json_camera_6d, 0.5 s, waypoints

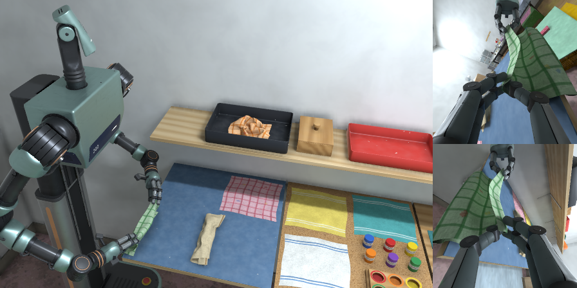R -309 364 1454, 62 -21 75, 49 -65 -58, 0, tips 0 -7 146, 12 4 148, -12 1 146. L -259 245 1630, 21 73 -64, -48 65 58, 0, tips 0 5 146, 12 -4 147, -12 -2 147. Base. Camera 1975, 2 -82 -56
{"right": {"position": [-0.309, 0.364, 1.454], "rotation": [-0.612, -0.730, 0.305, 0.487, -0.651, -0.582], "gripper": 0.000, "thumb": [0.000, -0.007, 0.146], "index": [0.012, 0.004, 0.148], "middle": [-0.012, 0.001, 0.146]}, "left": {"position": [-0.259, 0.245, 1.630], "rotation": [-0.848, -0.186, -0.496, -0.484, 0.652, 0.584], "gripper": 0.000, "thumb": [0.000, 0.005, 0.146], "index": [0.012, -0.004, 0.147], "middle": [-0.012, -0.002, 0.147]}, "base": [0.000, 0.000, 0.000]}

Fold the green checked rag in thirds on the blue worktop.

{"right": {"position": [-0.330, 0.373, 1.465], "rotation": [-0.632, -0.699, 0.335, 0.438, -0.679, -0.590], "gripper": 0.000, "thumb": [0.000, 0.010, 0.136], "index": [0.012, -0.011, 0.140], "middle": [-0.012, -0.010, 0.140]}, "left": {"position": [-0.280, 0.254, 1.642], "rotation": [-0.870, -0.153, -0.469, -0.438, 0.676, 0.592], "gripper": 0.000, "thumb": [0.000, -0.012, 0.136], "index": [0.012, 0.009, 0.140], "middle": [-0.012, 0.013, 0.140]}, "base": [0.000, 0.000, 0.000]}
